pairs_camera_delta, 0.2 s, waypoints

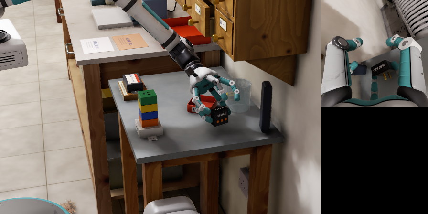R 190 -1 1686, 48 75 -45, -8 54 84, 98, tips 0 -56 147, 53 -17 147, 34 46 147, -34 46 147, -54 -17 147. Base. Camera 872, -3 -89 -45

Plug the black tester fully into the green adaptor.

position x=-9 y=-4 z=+8 rotation rx=+0.0 ry=+0.6 rz=+0.4 grip=-3 thumb thumb_x=+0 thumb_y=+0 thumb_z=+0 index index_x=+0 index_y=+0 index_z=+0 middle middle_x=-2 middle_y=-1 middle_z=+0 ring ring_x=+2 ring_y=-1 ring_z=+0 little little_x=+0 little_y=+0 little_z=+0 | base forward=+0 left=+0 turn_left=+0.0
